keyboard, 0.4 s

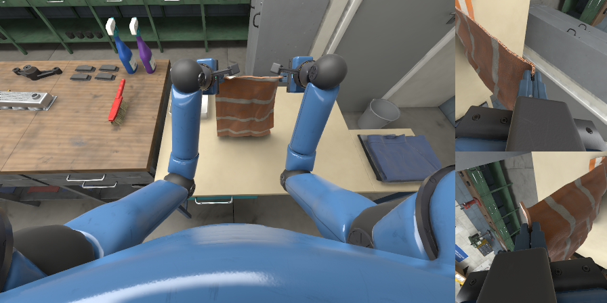R 195 418 522, -15 65 74, 2 75 -66, 7. L -28 417 515, 29 62 73, -2 -76 65, 4. Base. Camera 1616, 0 88 48, 100 0 0

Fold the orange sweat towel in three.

R> f25 s29 k2 x2 L> f26 s29 k3 x2
